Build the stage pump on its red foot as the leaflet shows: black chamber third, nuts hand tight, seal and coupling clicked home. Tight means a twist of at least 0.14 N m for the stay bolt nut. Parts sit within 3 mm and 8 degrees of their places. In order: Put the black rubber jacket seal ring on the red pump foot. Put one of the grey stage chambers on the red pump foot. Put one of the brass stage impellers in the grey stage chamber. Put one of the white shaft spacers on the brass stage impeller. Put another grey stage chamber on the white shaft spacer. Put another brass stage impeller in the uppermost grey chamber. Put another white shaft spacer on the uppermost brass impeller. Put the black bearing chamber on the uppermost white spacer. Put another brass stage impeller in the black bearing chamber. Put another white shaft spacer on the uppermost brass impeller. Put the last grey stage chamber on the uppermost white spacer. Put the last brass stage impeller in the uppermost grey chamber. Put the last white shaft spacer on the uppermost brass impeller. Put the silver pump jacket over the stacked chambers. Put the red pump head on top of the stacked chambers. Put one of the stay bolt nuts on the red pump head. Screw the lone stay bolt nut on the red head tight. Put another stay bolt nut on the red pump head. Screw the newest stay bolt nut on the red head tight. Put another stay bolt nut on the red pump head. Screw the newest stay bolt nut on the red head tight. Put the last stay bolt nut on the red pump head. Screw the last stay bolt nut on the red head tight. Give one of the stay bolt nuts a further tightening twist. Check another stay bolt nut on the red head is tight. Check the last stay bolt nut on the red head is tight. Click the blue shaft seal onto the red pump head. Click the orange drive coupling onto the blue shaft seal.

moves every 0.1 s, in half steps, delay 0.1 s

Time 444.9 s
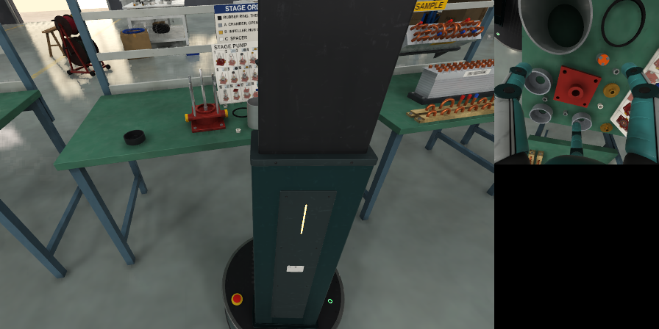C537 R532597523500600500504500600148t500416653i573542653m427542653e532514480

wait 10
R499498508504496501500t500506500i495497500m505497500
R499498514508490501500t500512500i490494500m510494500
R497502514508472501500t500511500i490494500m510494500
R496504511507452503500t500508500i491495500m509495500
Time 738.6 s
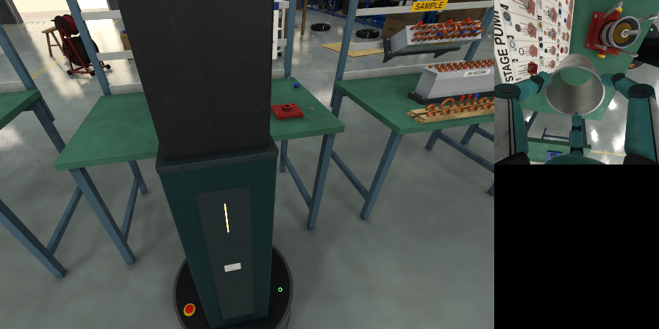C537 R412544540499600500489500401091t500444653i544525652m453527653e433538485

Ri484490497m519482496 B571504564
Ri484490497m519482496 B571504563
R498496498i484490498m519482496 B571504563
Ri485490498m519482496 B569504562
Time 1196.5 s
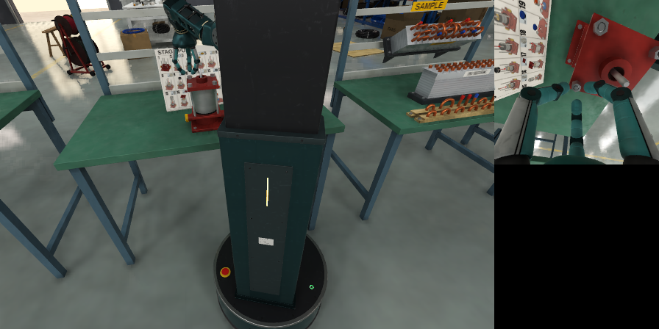C537 R438575524497600498500498400028t500478652i520511652m481511653e486533464

hold
hold
hold
R509494508499500504500t500499500m499500500
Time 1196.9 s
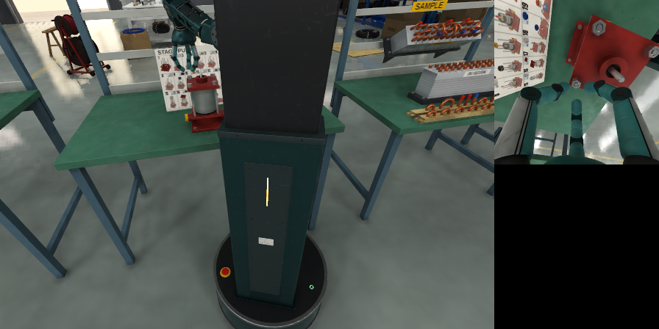C537 R437573524497600498500498400028t500478652i520511652m481511653e486532465

R523486519499500508500
R547484540495500517500
R570486558489502524500
R585486567486504530500
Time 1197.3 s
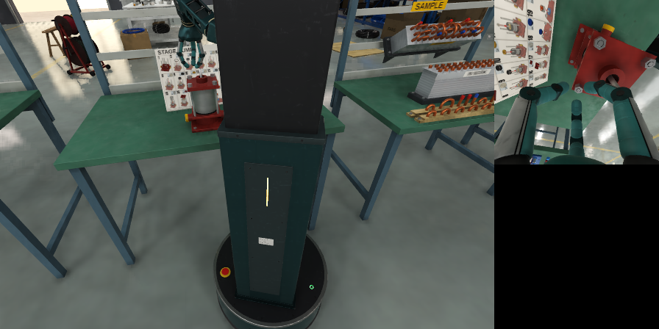C537 R444570530488599495500495400029t500477652i520511652m480511653e490533466

R585488565488504528500
R564490549492504521500
R539492530493502513500
R516496513
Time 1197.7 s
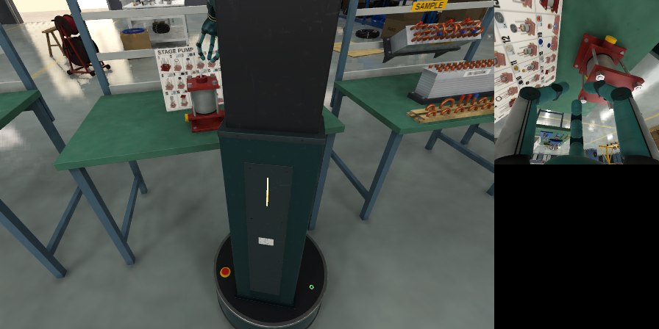C537 R459568541471595488499488401029t500477652i520511652m480511653e502534474

R503498505500500502500
R500500500
hold
B499500500
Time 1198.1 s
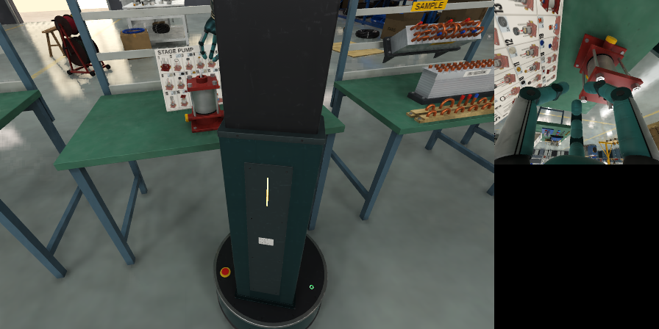C537 R460568542469594488499487401029t500477652i520511652m480511653e503533475

B490500500
B476500500
B465500505
B464499510
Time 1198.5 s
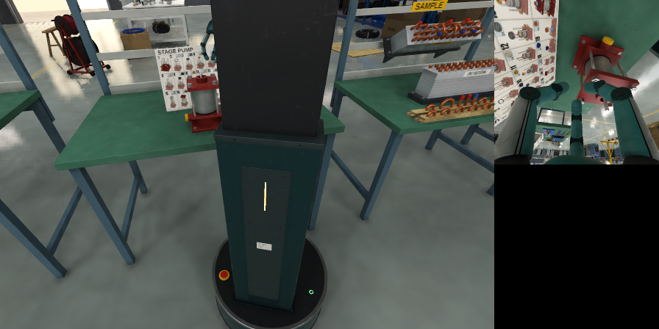C537 R462568539469594488497486401029t500477652i520511652m480511653e503533471

R496494489 B474499510
hold
hold
hold
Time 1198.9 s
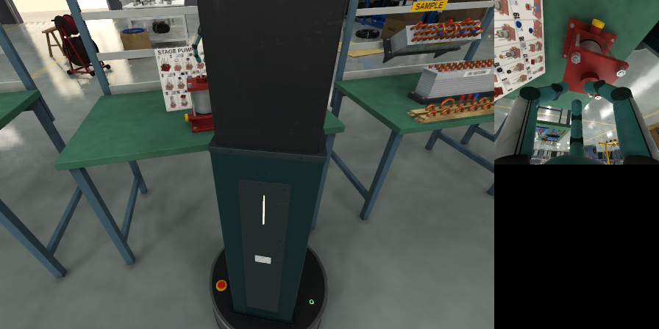C537 R456566525469594489499488401029t500477652i520511652m480511653e500533460

hold
hold
hold
hold
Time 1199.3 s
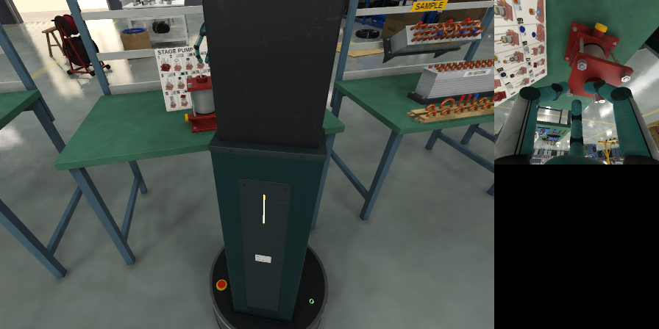C537 R457568528469594488499487401029t500477652i520511652m480511653e500533461

hold
hold
hold
R506502501502504490500 B500500500
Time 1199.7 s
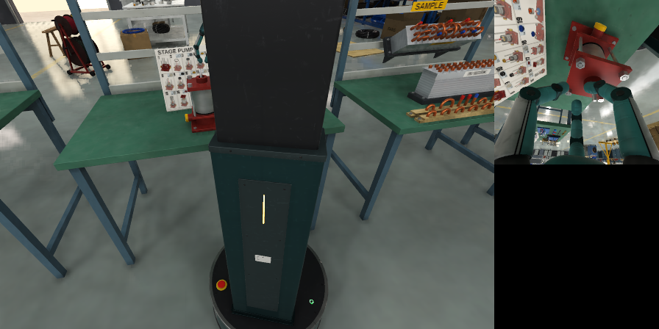C537 R457568528469594488499487401029t500477652i520511652m480511653e500533460

R510504500506508477500
R516514501511512465500
R519524506512516459500
R515530507508514467500
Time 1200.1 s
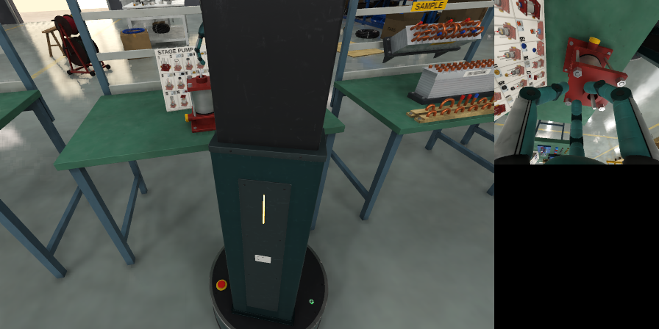C537 R460570528486599494490493401029t500477652i520511652m480512653e497533460

R507530503505506483500
R504522499501502494500
hold
hold
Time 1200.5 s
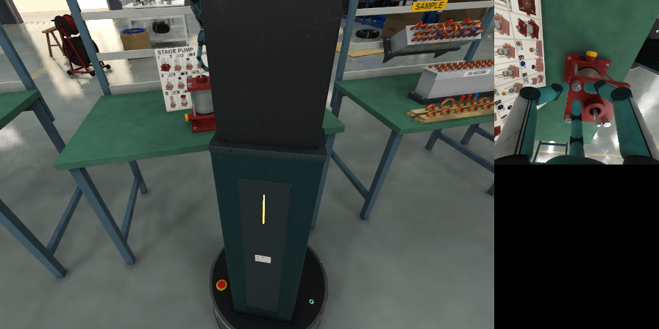C537 R462575529498600497485497401029t500477652i520511652m480512653e494533458

hold
R500502500500512498500
R498504500500528498500
R496506499500542500500
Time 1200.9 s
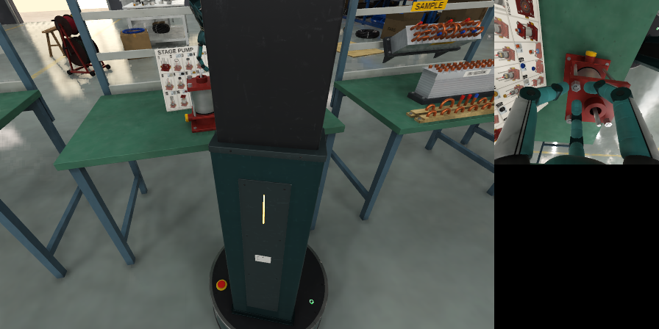C537 R462575529498600497479497402029t500477652i520511652m480512653e494533458

R498508500498548500500
R500514500500538500500
R500518500500520500500
R500520498
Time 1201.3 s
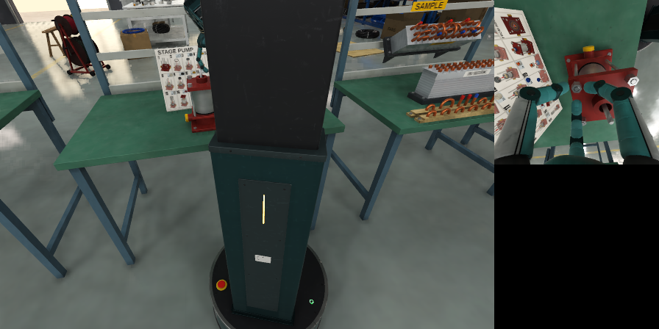C537 R462578529497600498452497412029t500477652i520511652m480512653e491530460

R500516500500502500500
R500512498
hold
R500500500
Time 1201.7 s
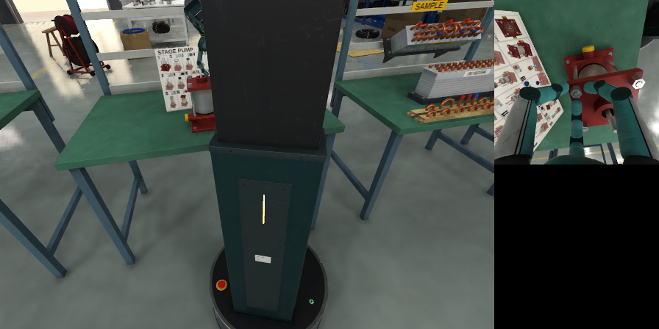C537 R462581529497600498450496413029t500477652i520511652m480512653e491530460

hold
Rt500503500i498499500m503498500
Rt500505500i496498500m505497500
Rt500505500
Rt500505500i496498500m505497499
Rt500505500i496498500m505497499
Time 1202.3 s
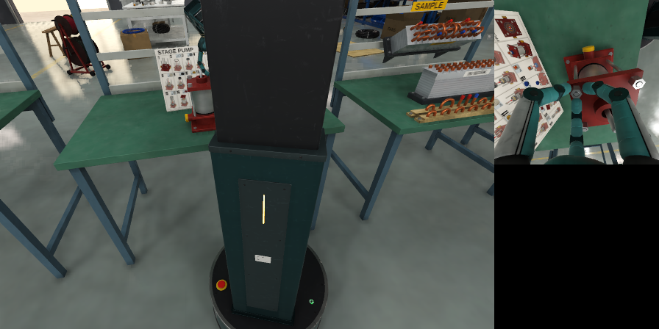C537 R462581529497600498451497413021t500481652i517510652m484509653e491530460

Rt500505500i496498500m505497500
Rt500499500i496498500m499500500
Rt500502499i499499499m502499499
Rt500509496i491495495m511494494
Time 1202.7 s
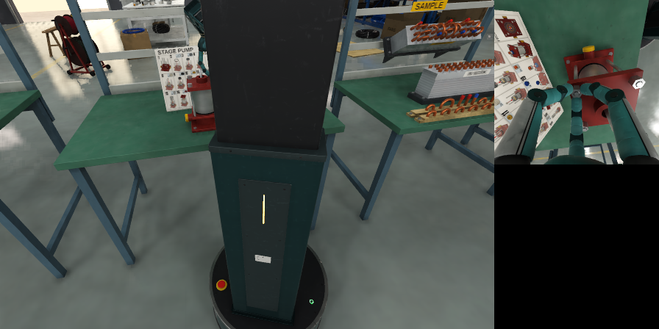C537 R462581529497600498451497413015t500484653i513508653m486508653e491530460

Rt500516492i484491490m518489489
R500500500500504500500
R500500500500530500500t500514493
R500500500500558500500
R500500500498580500500
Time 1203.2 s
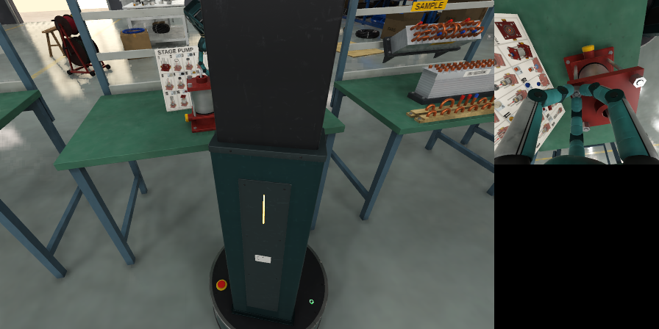C537 R462581529497600498443497418012t500486652i512507652m488507652e490530461

R500498500498586500500t500515492i482490489m519489488
R500498500500558498500t500517491i480489487m521487486
Rt500519490i478487485m524486484
hold
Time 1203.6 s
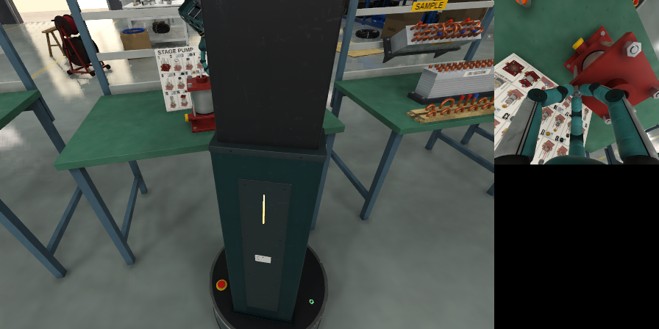C537 R462581529497600500410497456012t500486652i513507652m488507652e485522467

Rm523486484
Rt500515492i483490489m518489488
R500500500500500500500t500505498i494496497m507496497
R500500500500498500500t500499500i501500500m499500500
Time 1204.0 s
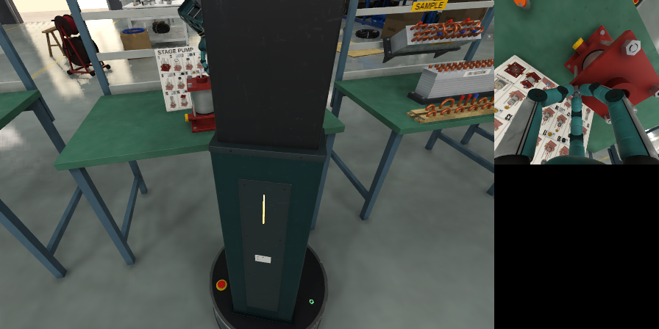C537 R462581529497600500410497457012t500486652i513507652m488507652e485522467

R500500498500496500500t500499500
R500500498500492500500t500498500i501501500m499501500
R500500500500480500500t500498499m499501499
R500500500500468500500t500495499i505503499m495503499
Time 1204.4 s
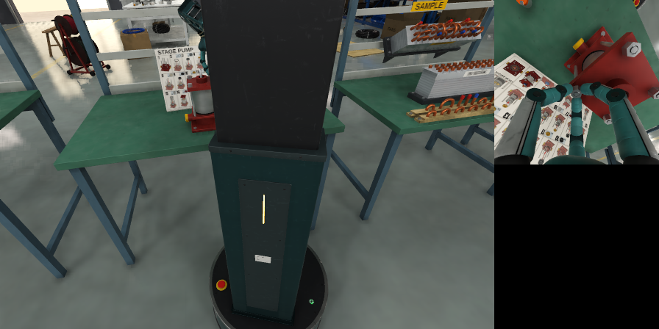C537 R462581529497600500412497453017t500483653i514508652m486508653e485523466

R500500500500476500500t500495500i505503500m495503500
Ri503502500
hold
hold
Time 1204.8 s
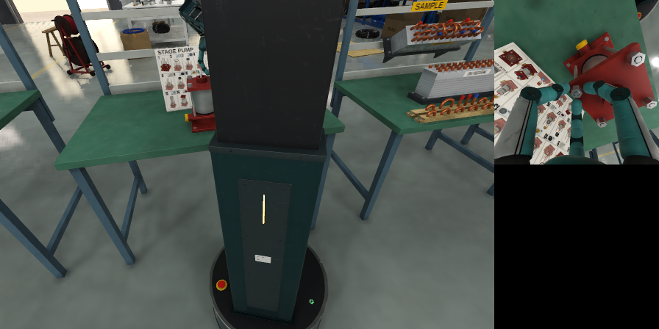C537 R462581529497600499420497440027t500478652i519511652m481511652e487525464

Rt500505500i497498500m504498500
Ri497498501
Rt500505500i497498501m504497500
Rt500505500i496498500m504497500
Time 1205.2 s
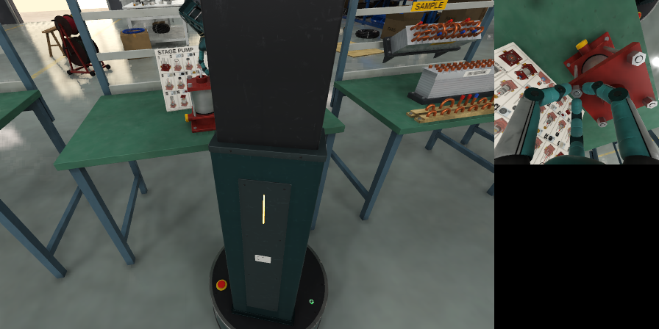C537 R462581529497600499420497440020t500482652i517510653m484509652e487525464

Rt500505500i495497500m504497500
Rt500500499i495497500m505497500
Rt500504498i496498498m504498498
Rt500511495i487492492m513493492
Rt500519490i479488485m521488485
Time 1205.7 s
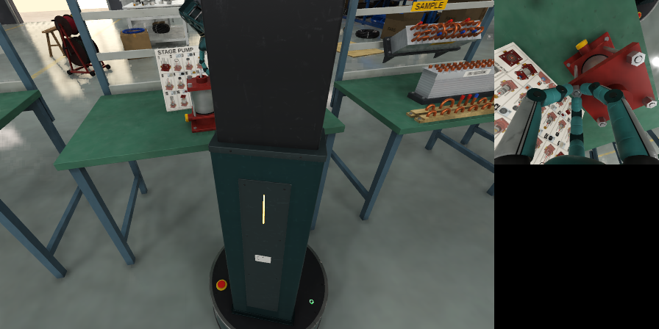C537 R462581529497600499420497440014t500484652i513508653m487507653e487525464

Rt500520489i477486483m523487483
R500500500500508500500m522487484
R500500498500520500500
R500500498500544502500
